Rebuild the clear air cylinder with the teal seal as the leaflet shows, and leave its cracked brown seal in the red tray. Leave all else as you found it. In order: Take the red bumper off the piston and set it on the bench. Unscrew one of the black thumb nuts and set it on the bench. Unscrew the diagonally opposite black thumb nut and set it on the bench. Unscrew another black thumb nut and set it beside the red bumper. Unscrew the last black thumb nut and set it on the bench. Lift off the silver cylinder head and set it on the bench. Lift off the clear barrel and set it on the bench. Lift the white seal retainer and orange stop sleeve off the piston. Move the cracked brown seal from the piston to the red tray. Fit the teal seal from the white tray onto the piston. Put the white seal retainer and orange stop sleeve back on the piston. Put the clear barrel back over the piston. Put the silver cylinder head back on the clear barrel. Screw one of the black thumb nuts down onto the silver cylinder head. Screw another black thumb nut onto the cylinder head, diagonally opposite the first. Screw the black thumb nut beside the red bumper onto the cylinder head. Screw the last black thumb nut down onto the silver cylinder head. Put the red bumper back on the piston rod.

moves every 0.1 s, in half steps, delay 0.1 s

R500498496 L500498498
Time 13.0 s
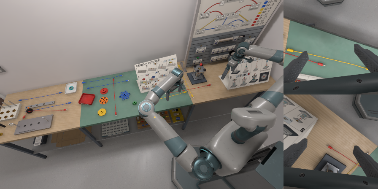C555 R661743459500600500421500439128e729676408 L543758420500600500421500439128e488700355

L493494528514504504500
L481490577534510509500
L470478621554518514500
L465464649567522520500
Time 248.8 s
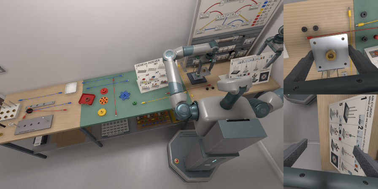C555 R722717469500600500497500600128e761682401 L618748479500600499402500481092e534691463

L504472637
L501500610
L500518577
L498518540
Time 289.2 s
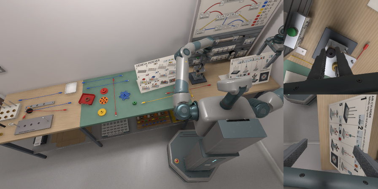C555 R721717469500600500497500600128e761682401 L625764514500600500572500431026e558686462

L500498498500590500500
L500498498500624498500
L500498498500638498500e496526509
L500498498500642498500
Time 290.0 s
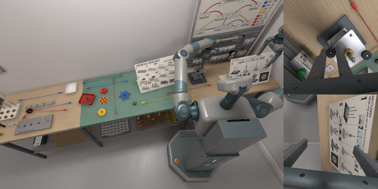C555 R722717469500600500497500600128e761682401 L626764514499600500455500411026e556691464

L502498502500644498500
L502498502500644500500
L502498502500642500500
L502498502500642498500
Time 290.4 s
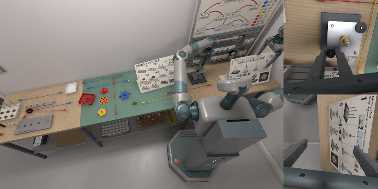C555 R721717469500600500497500600128e761682401 L625764513500600500404500471026e555695465

L502498502500636498500e505518505
L504498503500600498500
L504498503502556498510
L504498503502522498508
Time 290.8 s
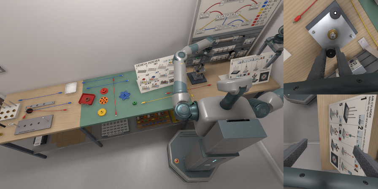C555 R721717469500600500497500600128e761682401 L625764513499600499407500538026e555697466

hold
hold
L496498497500494500500
L496498497500456500500
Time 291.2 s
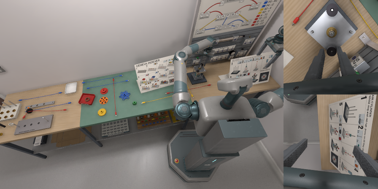C555 R722717469500600500497500600128e761682401 L626764514500600500410500543034e555697466

L498498498500412500500
L498498498500380500500
L498498498500364500500e507482493
L498496498500360498500
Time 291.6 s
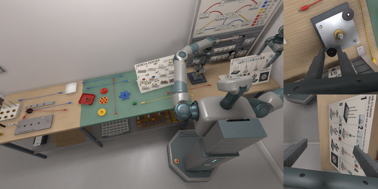C555 R722717469500600500497500600128e761682401 L626764514499600500400499496034e556697466

L496496497502358500500
L499498496500358500500
L498498498500358500500
L498498498500358500500
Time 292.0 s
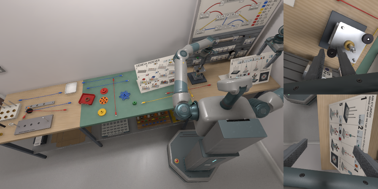C555 R722717469500600500497500600128e761682401 L626764514500600500433500426034e556693465

L498498498502360500500
L498498498502360500500
L496498497502360500500e512480492
L496496497500358498500
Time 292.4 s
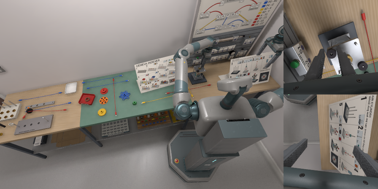C555 R722717469500600500497500600128e761682401 L626764514499600500507500400034e557690464

L498496498500366498500
L498496498500402500500
L498498498500446500500
hold
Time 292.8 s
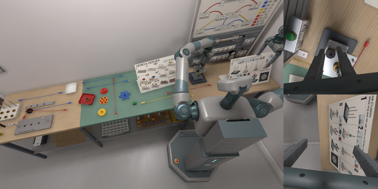C555 R722717469500600500497500600128e761682401 L626764514500600500570500429034e558686462

hold
hold
L496498497500500500466
hold
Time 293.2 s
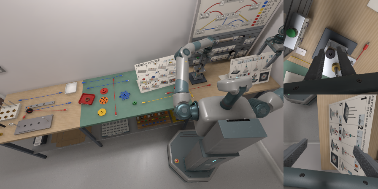C555 R722717469500600500497500600128e761682401 L626764514500600500572500430029e558686462

hold
hold
L499498496500508500500
L499498496500544500500
L499498496500588500500
